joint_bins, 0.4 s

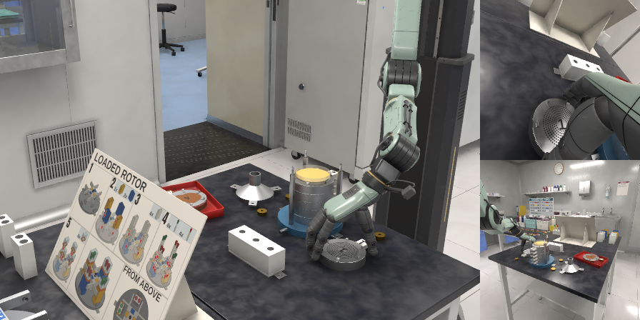R joints -28 25 58 -36 -69 81, 669 190 22, 4 4 -100, 73 -68 0, 115, tips 19 -13 147, 27 126 149, 5 126 149, -16 126 145. Torso joints 772. Base. Camera 1739 798 749, -70 -61 -38, -66 76 0

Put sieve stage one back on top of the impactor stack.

128 128 127 128 128 129 217 128 137 129 128 120 129 128 119 128 128 119 128 128 128 128 128
